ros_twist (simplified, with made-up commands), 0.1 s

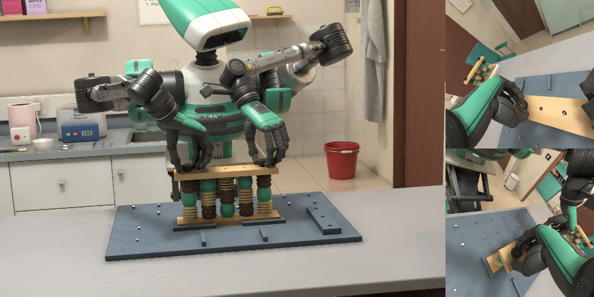R 566 -87 161, -1 1 -100, -55 84 1, 29, tips 15 24 124, 21 69 125, 4 68 125, -13 69 122, -28 70 109. L 566 89 160, -1 2 -100, -81 -59 0, 27, tips 17 -26 124, 21 -67 125, 4 -68 125, -13 -65 122, -28 -67 109. Base. Camera 1998 -119 490, -98 8 -20, 9 99 -5

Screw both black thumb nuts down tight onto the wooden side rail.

right_twist: {linear: {x: -0.002, y: 0.004, z: -0.001}, angular: {x: 0.00, y: 0.00, z: -0.13}}
right_gripper: {position: 0.011}
right_thumb: {thumb_x: 0.000, thumb_y: 0.000, thumb_z: 0.000}
right_index: {index_x: 0.000, index_y: 0.000, index_z: 0.000}
right_middle: {middle_x: 0.000, middle_y: 0.017, middle_z: 0.001}
right_ring: {ring_x: 0.000, ring_y: 0.000, ring_z: 0.000}
right_little: {little_x: 0.000, little_y: 0.000, little_z: 0.000}
left_twist: {linear: {x: 0.001, y: -0.003, z: -0.002}, angular: {x: 0.00, y: -0.01, z: -0.09}}
left_gripper: {position: 0.020}
left_thumb: {thumb_x: -0.004, thumb_y: -0.040, thumb_z: -0.009}
left_index: {index_x: 0.000, index_y: 0.000, index_z: 0.000}
left_middle: {middle_x: 0.000, middle_y: -0.022, middle_z: -0.005}
left_ring: {ring_x: 0.000, ring_y: -0.017, ring_z: 0.000}
left_little: {little_x: -0.001, little_y: -0.012, little_z: 0.000}
cmd_vel: {linear: {x: 0.000, y: 0.000}, angular: {z: 0.00}}
